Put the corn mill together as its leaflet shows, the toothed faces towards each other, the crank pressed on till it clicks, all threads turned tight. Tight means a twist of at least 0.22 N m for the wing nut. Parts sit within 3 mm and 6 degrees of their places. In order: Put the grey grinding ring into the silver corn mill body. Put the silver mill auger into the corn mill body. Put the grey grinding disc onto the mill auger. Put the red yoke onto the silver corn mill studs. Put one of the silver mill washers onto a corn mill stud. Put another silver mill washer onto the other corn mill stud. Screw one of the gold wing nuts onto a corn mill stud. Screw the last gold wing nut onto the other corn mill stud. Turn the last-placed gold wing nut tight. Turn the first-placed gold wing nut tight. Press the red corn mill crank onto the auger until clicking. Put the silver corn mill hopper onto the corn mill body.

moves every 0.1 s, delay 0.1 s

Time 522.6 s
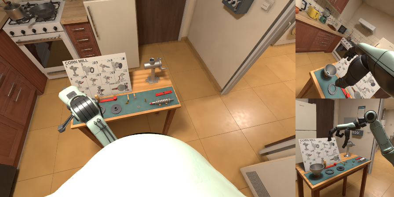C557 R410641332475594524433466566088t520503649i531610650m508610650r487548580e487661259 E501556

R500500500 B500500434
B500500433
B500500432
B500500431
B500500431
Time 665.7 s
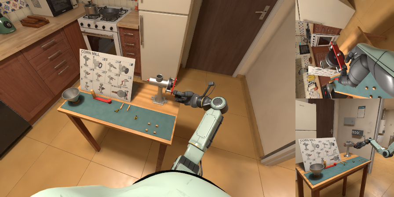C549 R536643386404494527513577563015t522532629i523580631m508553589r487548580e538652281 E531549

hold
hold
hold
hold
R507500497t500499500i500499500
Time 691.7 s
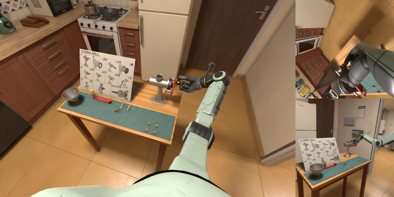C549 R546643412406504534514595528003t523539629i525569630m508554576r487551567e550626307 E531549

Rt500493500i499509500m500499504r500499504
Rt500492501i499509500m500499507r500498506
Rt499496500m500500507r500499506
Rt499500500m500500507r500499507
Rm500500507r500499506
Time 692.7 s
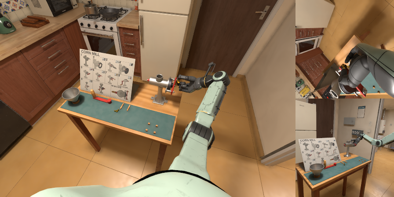C549 R546643412406504534514595528014t522533629i523579630m508553589r487549579e550626307 E531549

hold
hold
hold
hold
hold
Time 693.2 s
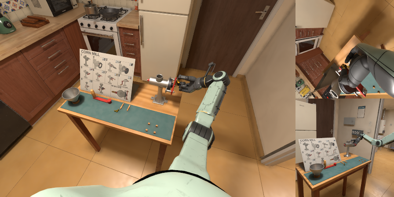C549 R546643412406504534514595528014t522533629i523579630m508553590r487549580e550626307 E531549

hold
hold
hold
hold
hold
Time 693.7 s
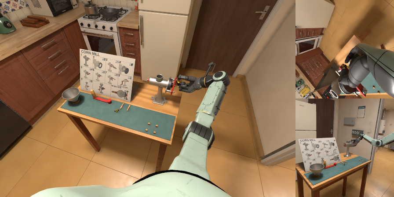C549 R546643412406504534514595528014t522533629i523579630m508553590r487549580e550626307 E531549

hold
hold
hold
hold
hold
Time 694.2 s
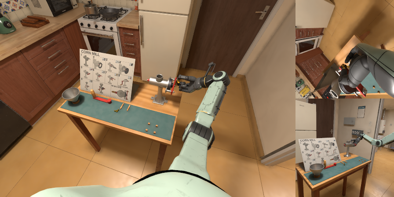C549 R546643412406504534514595528014t522533629i523579630m508553590r487549580e550626307 E531549

hold
hold
hold
hold
hold
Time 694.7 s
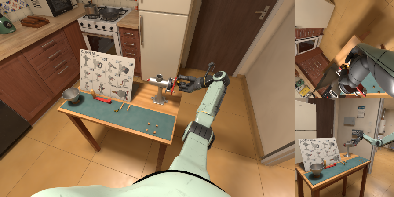C549 R546643412406504534514595528014t522533629i523579630m508553590r487549580e550626307 E531549

hold
hold
hold
R507500497
R515500494
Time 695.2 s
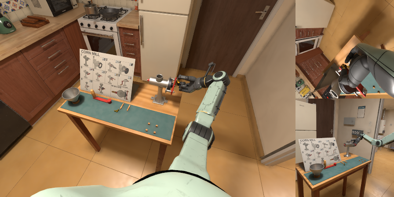C549 R547643411406504534514595528014t522533629i523579630m508553590r487549580e551626307 E531549

R524501488501499500500
R526503482502498498500
R511507474505495494500
R491511468508492492500
R481513465510491491500
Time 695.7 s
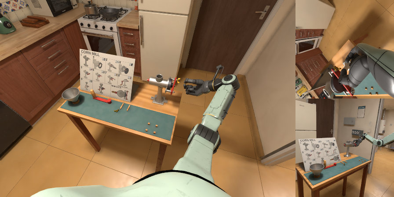C549 R555646401405508529518592534014t522533629i523579630m508553590r487549580e552632300 E531549

R479513465511490490500
R479512467510489490500
R479511469510489490500
R477510472510488490500
R476509475509488490500
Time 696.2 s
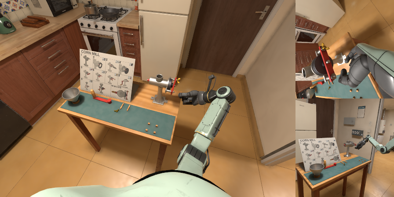C549 R544653382404523514527579555014t522533629i523579630m508553590r487549580e542647287 E531549

R475508478509488490500
R474507480509488490500
R474506483509489490500
R474506485509489490500
R473505486509488490500
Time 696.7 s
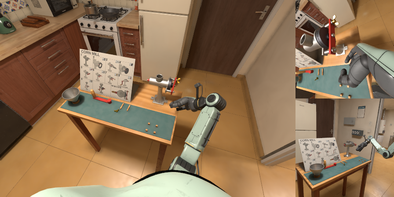C549 R530658370409542500528561574014t522533629i523579630m508553590r487549580e532655278 E531549

R473505488508488490500
R472504491508488490500
R472503493508488490500
R471503494508488491500
R471503495508488491500
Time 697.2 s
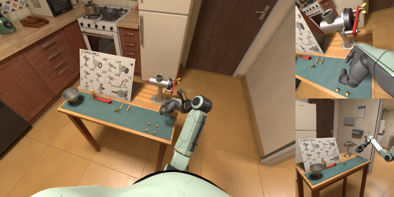C549 R515661364421560488520543588014t522533629i523579630m508553590r487549580e524659274 E531549

R470502497508488490500
R470501499507488490500
R470502500507488491500
R470502501508487491500
R470501502508487491500
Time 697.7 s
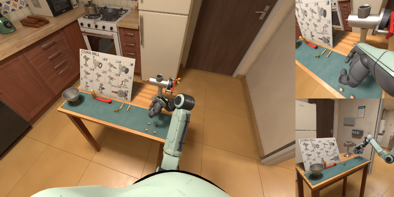C549 R499663363438576481504527596014t522533629i523579630m508553590r487549580e516660273 E531549

R470500504508488491500
R470500505507488491500
R469501506507487491500
R469501507508487491500
R470500508508487491500
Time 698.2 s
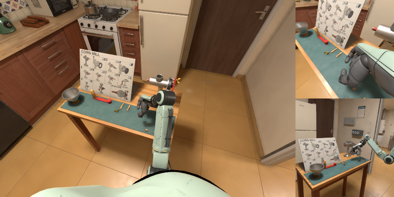C549 R482664365458589480483514598014t522533629i523579630m508553590r487549580e509659277 E531549

R470500509507487491500
R470500510507487492500
R470501510508487492500
R471500511508487492500
R471500511508486492500
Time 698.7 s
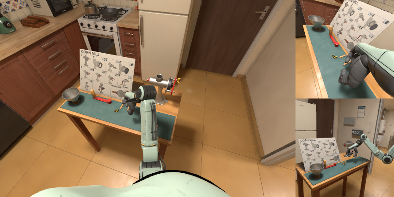C549 R466665371479597485460505591014t522533629i523579630m508553590r487549580e502656283 E531549

R471500512508486492500
R472501512507487492500
R474501513507488493500
R478504510507489494500
R482506508506491496500
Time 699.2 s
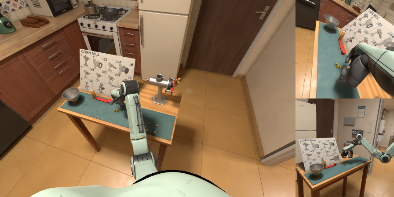C549 R452666378497600496438502579014t522533629i523579630m508553590r487549580e494652289 E531549

R489509505503495498500
R497510502
R501507500501500500500
R501503499
hold
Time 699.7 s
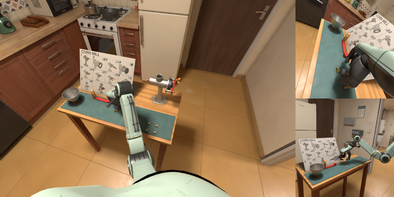C549 R448670380501600500433501574014t522533629i523579630m508553590r487549580e493653288 E531549

hold
hold
hold
hold
hold
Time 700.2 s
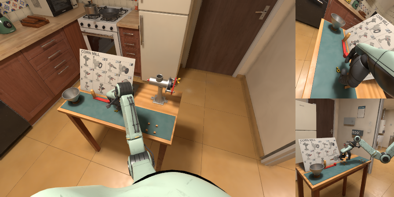C549 R448670380500600500433500574014t522533629i523579630m508553590r487549580e493653288 E531549

hold
hold
R500506500
R500513500
R500521500
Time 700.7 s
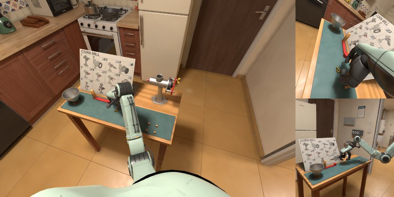C549 R448672380500600500433500574014t522533629i523579630m508553590r487549580e493653287 E531549

R500526500
R501523500
R501516500
R500510500
R500508499
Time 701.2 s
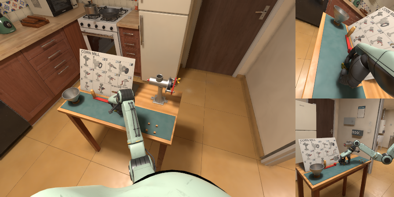C549 R448683380500600500433501574014t522533629i523579630m508553590r487549580e494655283 E531549

hold
R500501500
hold
hold
hold
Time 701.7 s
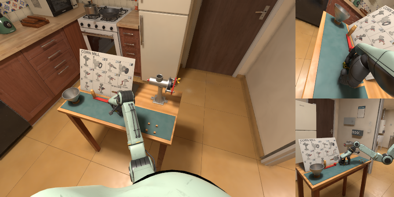C549 R448685380500600500433500574014t522533629i523579630m508553590r487549580e494656283 E531549

Ri499501501
hold
Rt500501500i500500501
Rt500505500i500496501
hold
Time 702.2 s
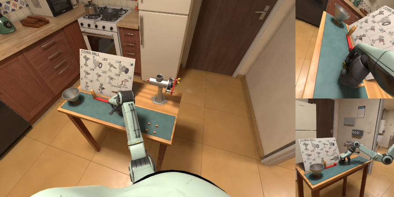C549 R448684380500600500433500574013t522534629i523579630m508553590r487549580e494656283 E531549

Ri501495500
Rt500502500i501495500
Ri501495500
Rt500501500i500495500
Rt500502500i500495500
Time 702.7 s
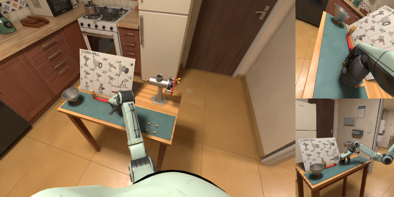C549 R448684380500600500433500574005t522539629i524572631m508553590r487549580e494656283 E531549

Rt500503500i500495500
Rt500504500i501495500
Rt500501499i500498499
Rt501505497i501495497m500500497r500500497
Rt501509495i501492495m500499496r500500496
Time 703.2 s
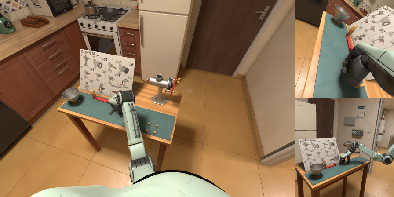C549 R448684380500600500433500574001t522540629i524569631m508553590r487549580e494656283 E531549

Rt501510495i502491495
Rt501511496i502490495m500500496r500500497
Rt501510496m500500496r500500497
R500501500i502489495m500500496r500500497
Rm500500496r500501497
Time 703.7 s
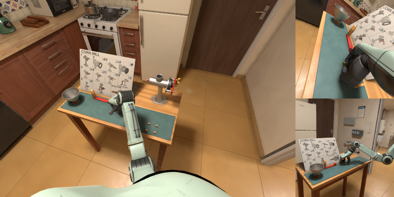C549 R448685380500600500433500574000t522542628i525568630m508552583r487549574e494656283 E531549

Rm500500496r500501497
hold
Rm500501497r500501497
hold
hold
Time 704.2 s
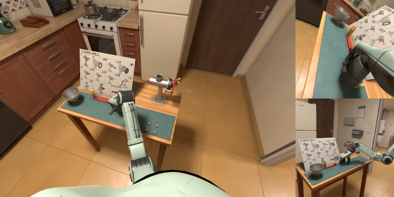C549 R448684380500600500433500574000t522541628i525568631m508553578r487550569e494656283 E531549

Rm500501498r500501498
hold
hold
R500497500
R500492500
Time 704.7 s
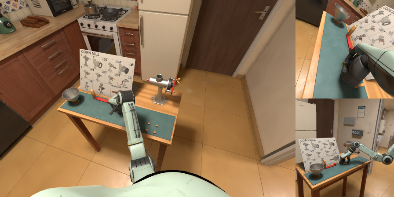C549 R448684380500600500433500574001t522541628i525568631m508554575r487551567e494656283 E531549

R500482500
R502473499500500501500
R514470497500501506500
R527473494500503511500
R537479491499505514500
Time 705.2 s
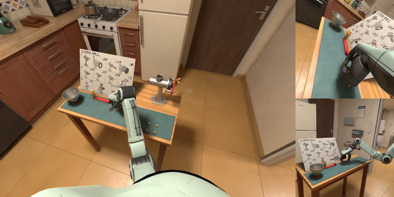C549 R452672379494600500434496575001t522541628i525568631m508554575r487551567e498656284 E531549

R542484489499506516500
R544487488499506517500
R544487487499506517500
R544487487499506517500
R545487487499506517500
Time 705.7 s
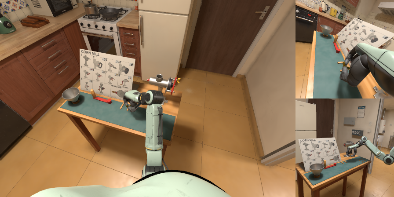C549 R474663373464593502447478582001t522541628i525568631m508554575r487551567e511660274 E531549

R545487487500506517500
R544488487500506517500
R543488489499506517500
R543489490499506517500
R542489492500506517500
